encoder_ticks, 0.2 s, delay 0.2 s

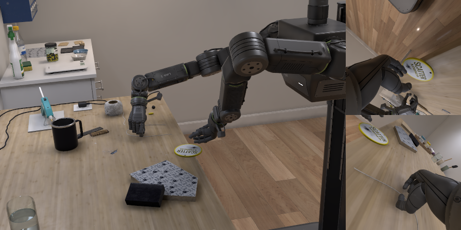R joints 62 30 -60 40 -78 69 101, 628 -241 5, 1 3 -100, 28 96 3, 7, tips 14 25 90, 15 54 91, 5 36 63, -8 34 55, -18 33 50. L joints 106 8 -141 114 0 -26 1, 464 -60 51, 84 -39 -39, 55 52 66, 25, tips 13 -20 104, 18 -58 105, 3 -58 105, -10 -59 102, -23 -61 92. Torso joints 656. Camera 794 1388 728, -16 -92 -37, -98 19 -5
2753,2394,1369,2506,1158,2837,3203,7,14,25,90,15,54,91,5,36,63,-8,34,55,-18,33,50,3253,2144,448,3346,2047,1748,2059,25,13,-20,104,18,-58,105,3,-58,105,-10,-59,102,-23,-61,92,656

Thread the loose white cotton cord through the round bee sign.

2751,2385,1370,2486,1159,2835,3188,8,14,25,90,15,54,91,5,36,62,-9,34,55,-17,33,50,3262,2085,405,3454,2096,1549,1783,26,13,-20,104,18,-58,105,3,-58,105,-10,-60,102,-23,-61,92,657
